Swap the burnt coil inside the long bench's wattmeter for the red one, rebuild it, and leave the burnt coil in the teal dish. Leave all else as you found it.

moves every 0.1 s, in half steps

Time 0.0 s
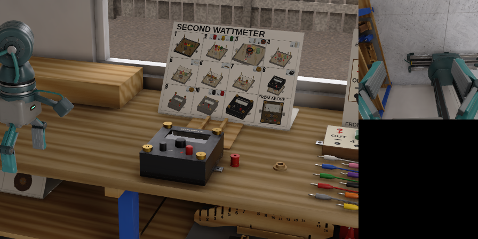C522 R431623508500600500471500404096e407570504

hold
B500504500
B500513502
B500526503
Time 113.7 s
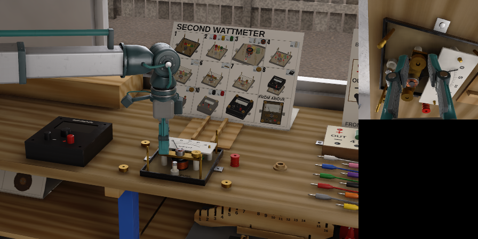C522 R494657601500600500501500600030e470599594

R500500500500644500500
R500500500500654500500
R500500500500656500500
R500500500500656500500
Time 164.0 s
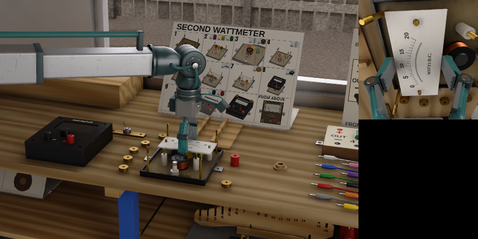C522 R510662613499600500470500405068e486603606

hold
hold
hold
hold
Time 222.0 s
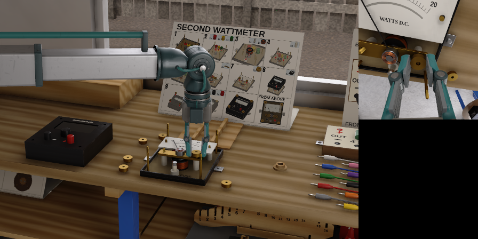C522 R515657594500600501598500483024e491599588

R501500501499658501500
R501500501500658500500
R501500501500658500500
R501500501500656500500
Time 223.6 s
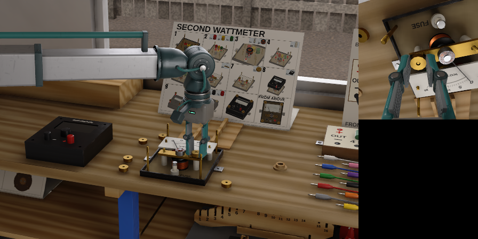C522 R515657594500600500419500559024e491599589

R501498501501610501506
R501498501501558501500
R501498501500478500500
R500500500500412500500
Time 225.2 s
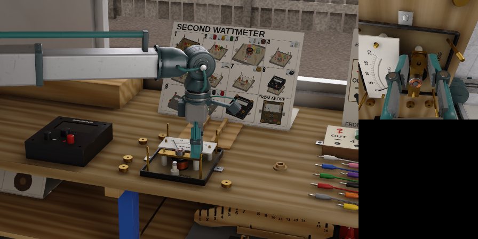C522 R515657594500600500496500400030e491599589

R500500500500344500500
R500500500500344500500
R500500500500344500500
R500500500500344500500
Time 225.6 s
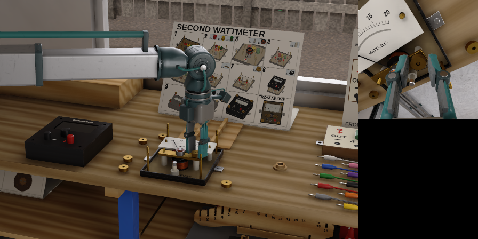C522 R515657594500600500575500434030e491599589

R500500500500344500500
R500500500500344500500
R500500500500342500500
R500500500500342500500
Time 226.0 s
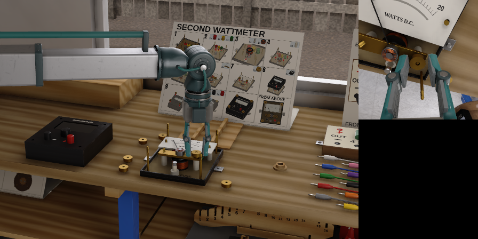C522 R515657594500600500600500507030e491599589

R500500500500344500500
R500500500500352500483
R500500500500394500500
R500500500500442500500
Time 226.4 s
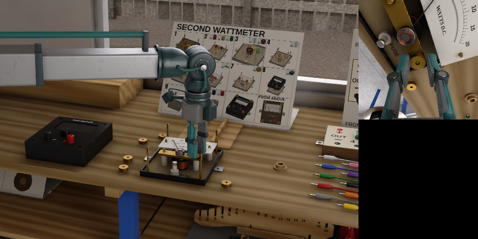C522 R515657594500600500553500585024e491599589

hold
hold
hold
hold
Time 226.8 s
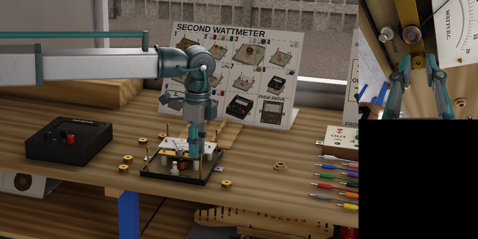C522 R515657594500600500545500589022e491599589

hold
R501500501501546499500
R501500501500592500500
R501500501500630500500
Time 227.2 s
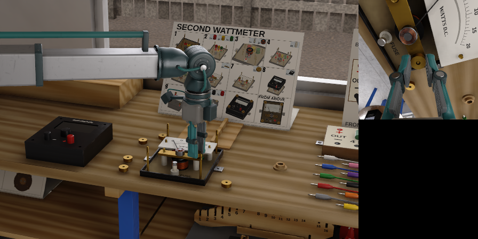C522 R515657594500600500555500583022e491599589

R501500501500642500500
R501500501500646500500
R501500501500648500500
R501500501500648500500
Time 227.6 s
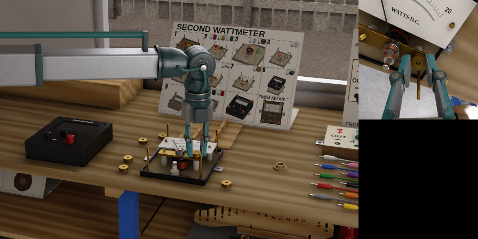C522 R515657594500600500600500509022e491599588

R501500501500648500500
R501500501500648500500
R501500501500648500500
R501500501500648500500
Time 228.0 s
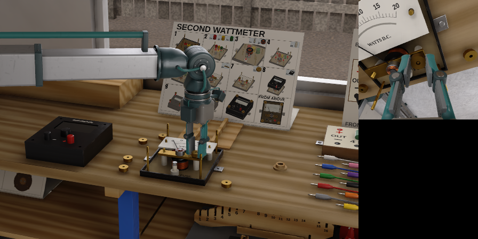C522 R515657594500600500573500431022e491599588

R501500501500648500500
R501500501500648500500
R501500501500648500500
R501500501500648500500
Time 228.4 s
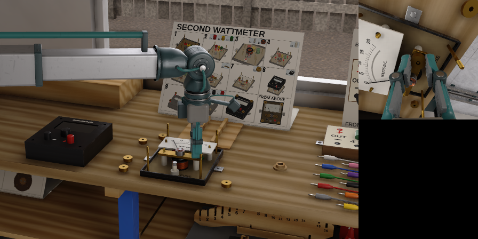C522 R515657594500600500508500400022e491599588

R501498501500648500500
R503498500500646500500
R503498500500646500500
R503498500500648500500
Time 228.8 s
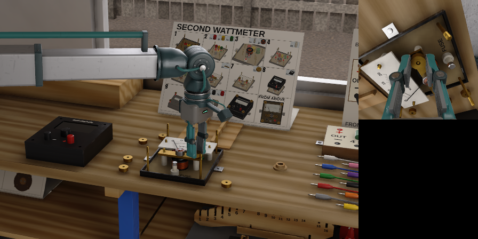C522 R515657594500600500425500434022e491599589

R501498501500650500500
R501498501500652500500
R501500501500644500500
R501500501500604500500
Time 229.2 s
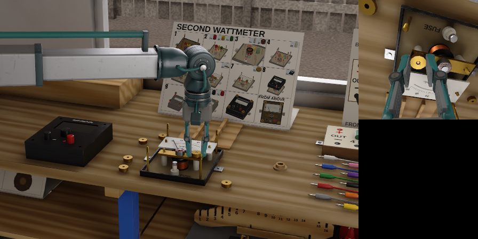C522 R515657594500600500401500512023e491599589

hold
R501500499
hold
hold
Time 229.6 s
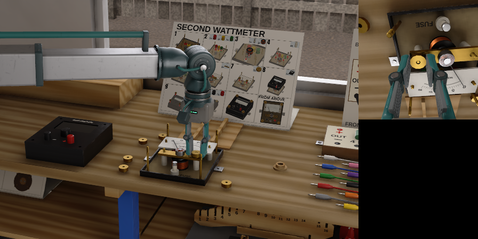C522 R515657595500600500406500535024e491599589

R500500497500504500510
R500500500500504500506
hold
R500500500
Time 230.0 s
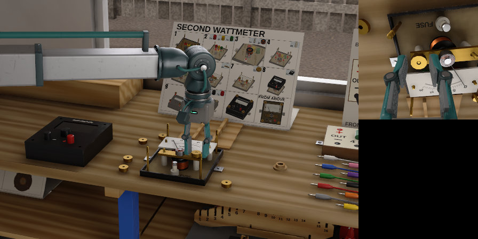C522 R515657594500600500407500536034e491599589

R500500500500492500500
R500500500500454500500
R500500500500412500500
R500500500500378500500
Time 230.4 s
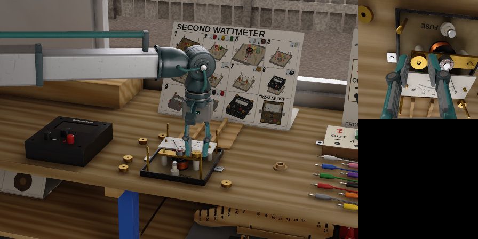C522 R515657594500600500400500508030e491599589

R500500500500366500500
R500500500500360500500
R500500500500360500500
R500500500500360500500
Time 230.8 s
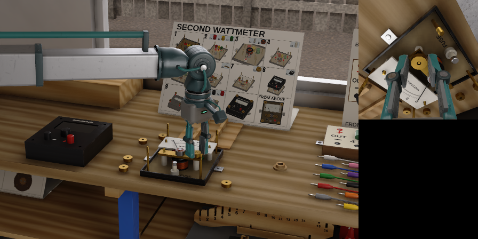C522 R515657594500600500419500442030e491599589

R500500500500366500500
R500500500500404500500
hold
R500500500500482500500
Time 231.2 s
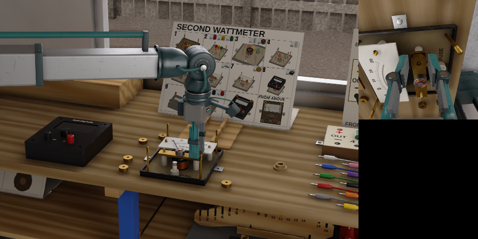C522 R515657594500600500467500406030e491599589

R500500500500496500483
hold
hold
hold
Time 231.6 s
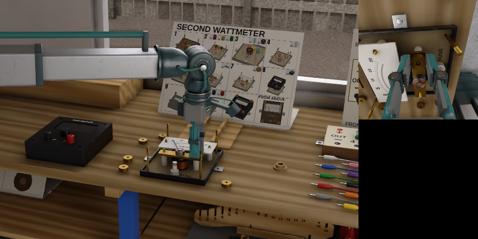C522 R515657594500600500468500405024e491599589

hold
hold
hold
hold
R499500501501544501500
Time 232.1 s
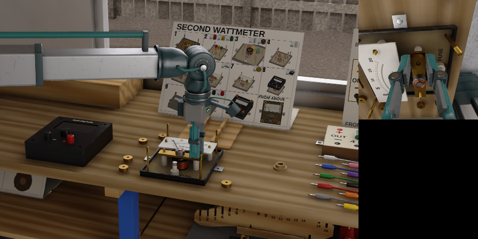C522 R515657594500600500468500405023e491599589

R499500501501590501500
R499500501500628500500
R501500501500640500500
R501500501500642500500
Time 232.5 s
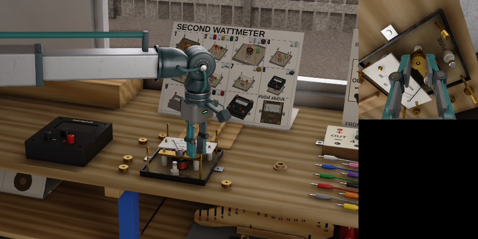C522 R515657594500600500421500438023e491599589

R501500501500642500500
R501500501500644500500
R501498501500636500500
R501498499500598500500
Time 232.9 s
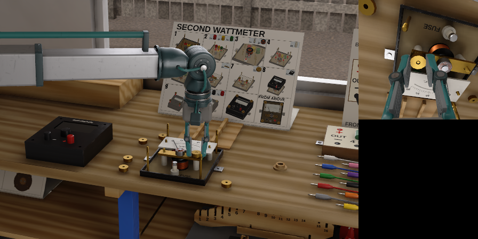C522 R515657595499600500401499513023e491599589

R501498499500556500500
hold
hold
hold
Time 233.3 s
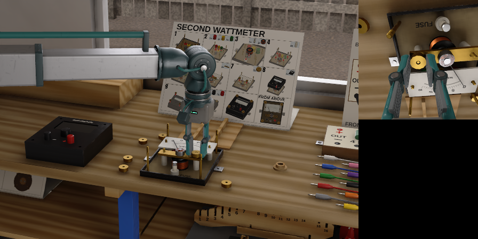C522 R515657594499600501406499535024e491599589

hold
R500500500500532500500
R500500500500556500500
R500500500500554500500
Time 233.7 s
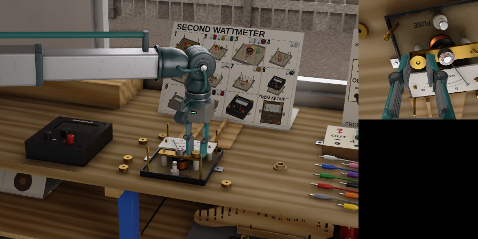C522 R515657594500600501412499547024e491599588

R500498500500534500500
hold
hold
hold
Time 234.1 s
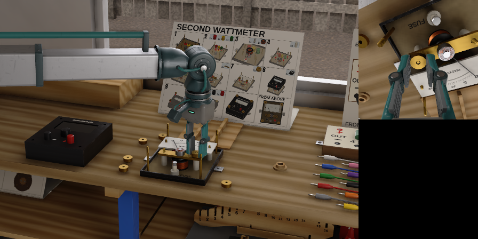C522 R515657594500600501419499559024e491599588

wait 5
R500496500500500500510
R500496500500500500506
hold
hold
hold
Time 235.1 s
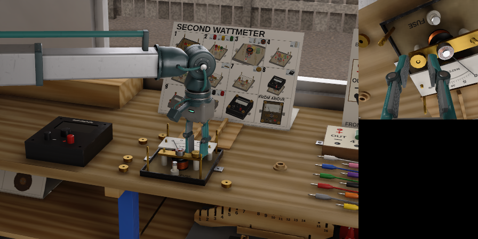C522 R515656594500600501419499559030e491599588

R500502500
R500494500500476500500
R500480500499434499500
R491464503499394499500
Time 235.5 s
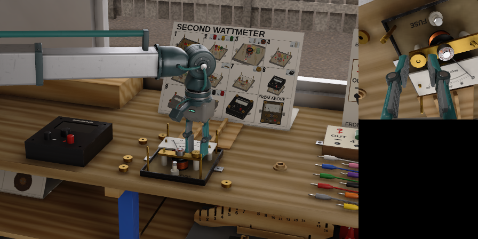C522 R515656594500600501413500549030e491598588

R476450507500370500500
R447450517500364500500
R416460528500362500500
R386478538500360500507
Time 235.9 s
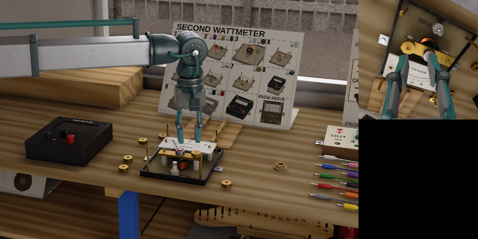C522 R508648597500600500403500476030e484591591

R371492541500360500500
R368510544500360500500
R368522544500362500500
R378542540500362500500
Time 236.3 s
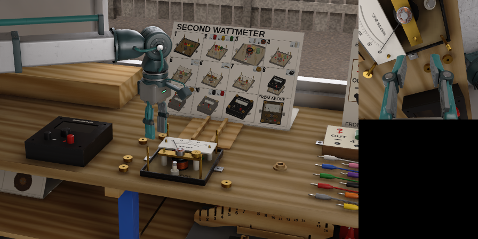C522 R487648604500600500450500413037e463591596

R393560536501360501500
R420572527501360501500
R450574517500360500500
R474558508500384500500
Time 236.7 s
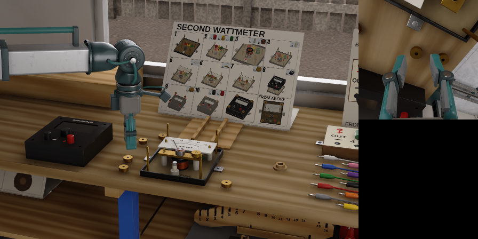C522 R472659609500600500527500404037e448600600

R490534504500428500500
hold
hold
R500500500500498500500
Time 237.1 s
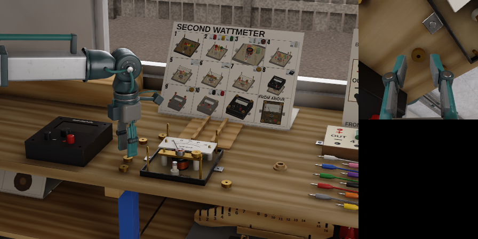C522 R470663609500600500556500417037e447604600

hold
hold
R500512500
R500524500
R500530500
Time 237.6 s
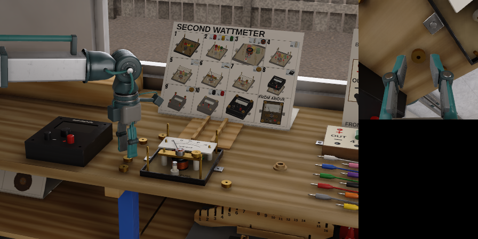C522 R470664609500600500556500417037e447605600

R500528500
R500518500
hold
hold
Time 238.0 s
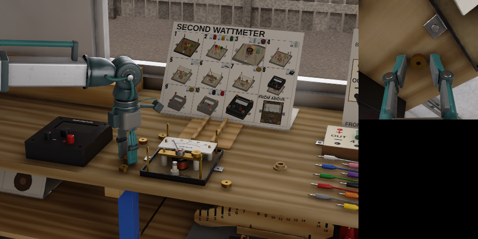C522 R470668609500600500556500417037e447609600

R500500500500500500476
hold
hold
hold
hold
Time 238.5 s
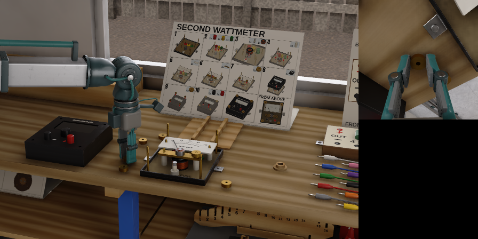C522 R470668609500600500556500417025e447609600

hold
hold
hold
hold
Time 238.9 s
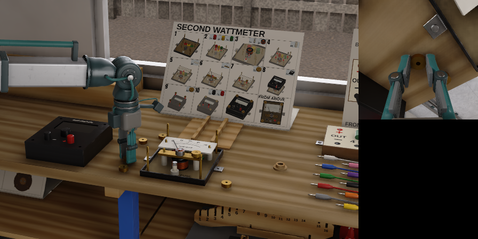C522 R470668609500600500556500417024e447609600

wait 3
R500502500
hold
hold
R501492499500458500500
R501480499500416500500
R506464497500384500500
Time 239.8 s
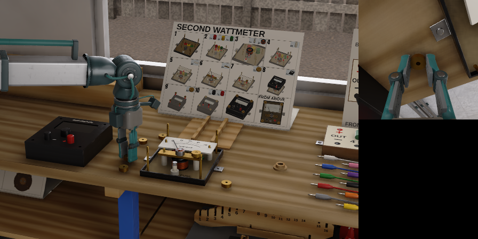C522 R470667609500600500571500429024e447608600

R510452496500374500500
R523446492500372500500
R536444488500370500500
R551448481500370500500
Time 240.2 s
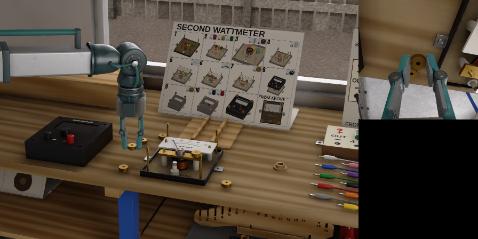C522 R474658608500600500600500504024e450600600

R564456477500370500500
R570468474501370499500
R571476476501370499500
R564486477501370499500
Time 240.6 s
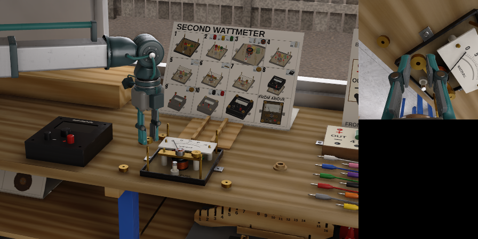C522 R486652604500600501571500571024e461595596

R560492478499370499500
R548498481499370499500
R537500487499376499500
R523506492500412500500
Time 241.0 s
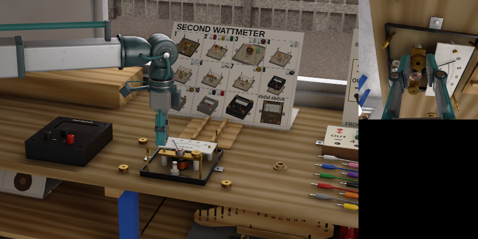C522 R494652601500600500506500600024e469594594

R511510497500452500500
R504510499
hold
hold
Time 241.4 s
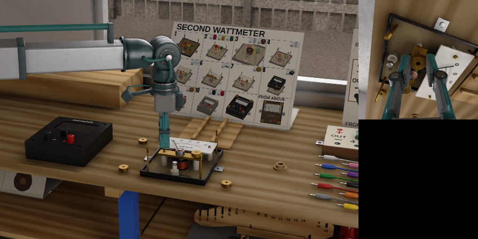C522 R495653601500600500493500600024e471595594

hold
R499504501
R499506501
R499510501
R500512500
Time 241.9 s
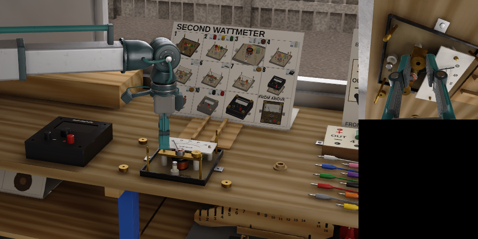C522 R494654601500600500493500600024e471596594

R500516500
R500518500
R500514500
hold
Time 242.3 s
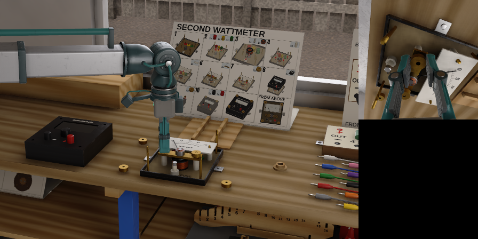C522 R495656601500600500493500600024e471599594

hold
R500504500500548500500
R500504500500598500500
R500504500500638500500
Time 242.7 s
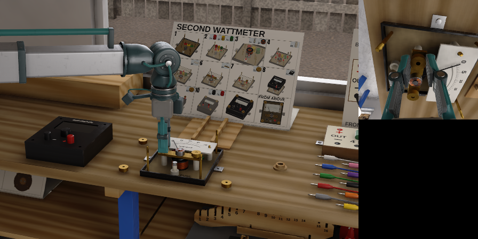C522 R495656601500600500514500599024e471599594

R500504500500652500500
R500504500500656500500
R500504500500658500500
R500504500500658500500
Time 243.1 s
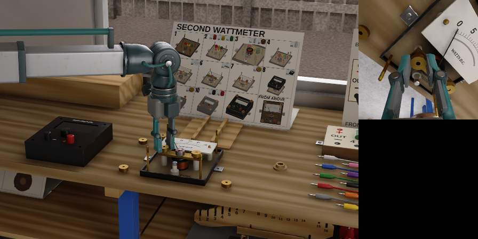C522 R495657601500600500585500553024e471599594

R500504500500658500500
R500504500500658500500
R500504500500658500500
R500504500500658500500
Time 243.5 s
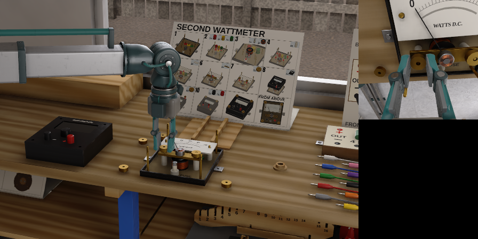C522 R495657601500600500590500456024e471599594

R500504500500658500500
R500504500500658500500
R500504500500658500500
R500504500500658500500
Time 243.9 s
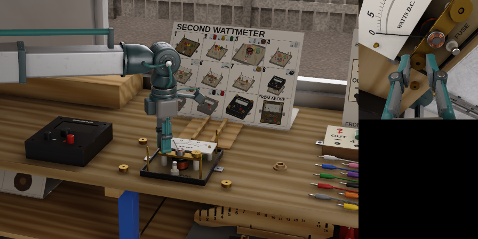C522 R495657601500600500522500402024e471599594

R500504500500658500500
R500504500500658500500
R500504500500658500500
R500502500500658500500
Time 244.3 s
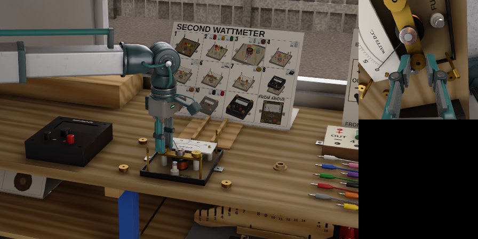C522 R495657601500600500437500422024e471599594

R500502500500658500500
R500502500500658500500
R500502500500658500500
R500502500500658500500
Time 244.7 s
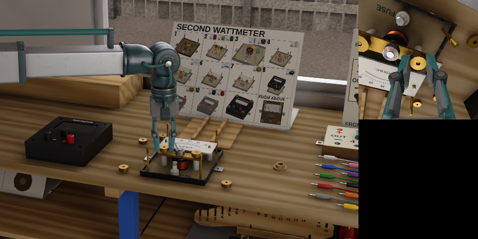C522 R495657601500600500400500501024e471599594

R500502500500656500500
R500502500501656501500
R500502500501648501510
R500502500501612501506
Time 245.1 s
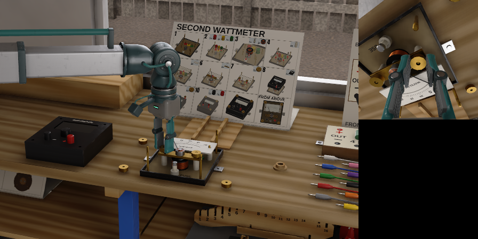C522 R495657601500600500436500577024e471599594

R500502500500558500500
R500502500500478500500
R500500500500412500500
R500500500500368500500
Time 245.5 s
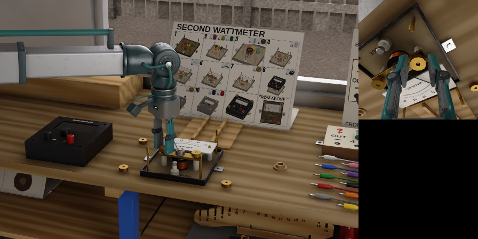C522 R495657601500600500427500569030e471599594

R500500500500350500500
R500500500500344500500
R500500500500344500500
R500500500500344500500
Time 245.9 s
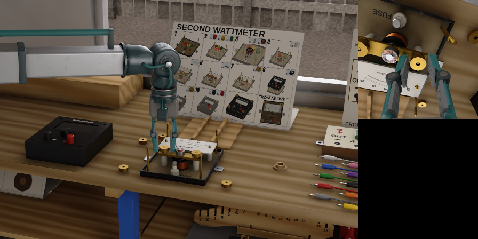C522 R495657601500600500401500487030e471599594

R500500500500344500500
R500500500501344499500
R500500500501344499500
R500500500500344500500
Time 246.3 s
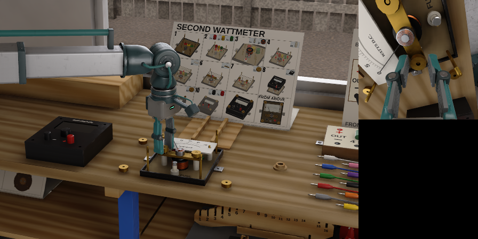C522 R494657601500600501448501415030e470599594

R500500500499342499500
R500500500499342499500
R500500500500344500500
R500500500500344500500
